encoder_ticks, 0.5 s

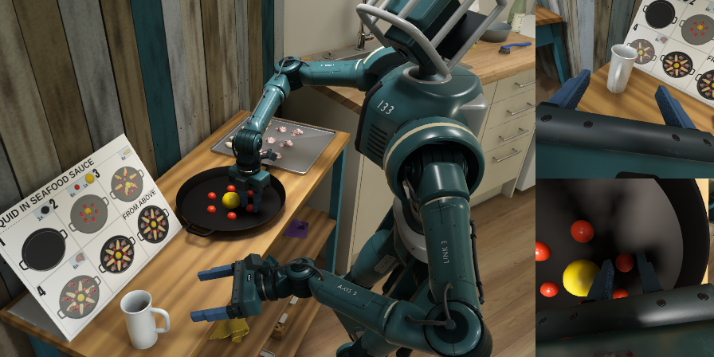R joints 79 32 -102 100 78 -75 14, 430 -109 21, -1 0 -100, -84 54 0, 34. L joints 0 71 -30 124 -24 -42 -87, 496 339 135, 97 1 -25, 2 -100 1, 94. Torso joints 443. Base. Camera 334 1002 871, 3 -83 -56, -100 -4 -1
2951,2406,889,3185,2935,1197,2202,34,2052,2861,1711,3458,1778,1569,1053,94,443,0,0,2048

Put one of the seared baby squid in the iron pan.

3031,2560,924,3274,3008,1135,2195,34,2053,2861,1711,3458,1779,1569,1052,94,442,0,0,2048
